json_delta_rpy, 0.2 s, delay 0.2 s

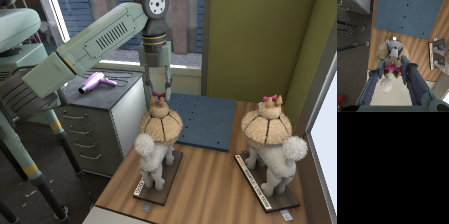R 654 -177 308, 0 -2 -100, 99 -17 0, 39. Base. Camera 664 -747 631, 2 82 -57, 100 -7 -7

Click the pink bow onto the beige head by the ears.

{"arm": {"position": {"x": -0.1, "y": 0.0, "z": -4.3}, "grip": 0.30}}
